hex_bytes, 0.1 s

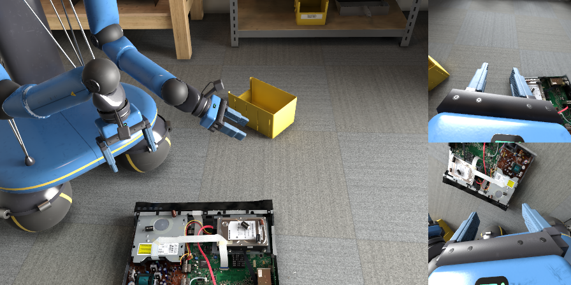R -238 644 684, 9 100 -2, -83 6 -56, 94. L 35 744 885, 83 55 -11, -18 8 -98, 50. Camera 1032, -4 67 74, 100 6 0

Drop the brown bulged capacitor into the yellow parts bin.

8008008008008008000007C385080378487389677D
